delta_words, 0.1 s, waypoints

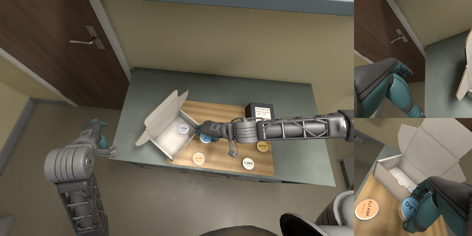R 136 697 183, 1 100 -2, -88 2 47, 51, tips 15 13 124, 24 79 126, 7 78 125, -10 42 56. L -253 541 133, 0 100 0, 36 0 -93, 96, tips 15 12 123, 21 -106 124, 4 -106 125, -13 -107 122. Base. Camera 815, 0 93 37, 100 0 0

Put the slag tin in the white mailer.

R left 58 up 10 away 14 tipaway 1 cw 8 close 15t501515498i499491499m500493499r500500500 L down 1 tipaway 0 B500500500
